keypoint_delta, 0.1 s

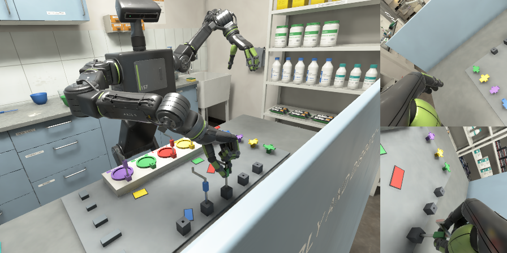R 77 329 464, 28 91 -31, 74 0 67, 0, tips 15 35 124, 17 57 126, 7 44 69, -10 41 61, -21 39 55. L 211 124 920, 0 100 0, -67 0 75, 96, tips 15 12 123, 21 -106 124, 4 -106 125, -13 -107 122, -28 -104 102. Base. Camera 423, -2 39 92, 100 6 0

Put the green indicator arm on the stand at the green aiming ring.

R500500500t501515495i502484494m500500498r500500497l500500498 L500500500500500500500500500
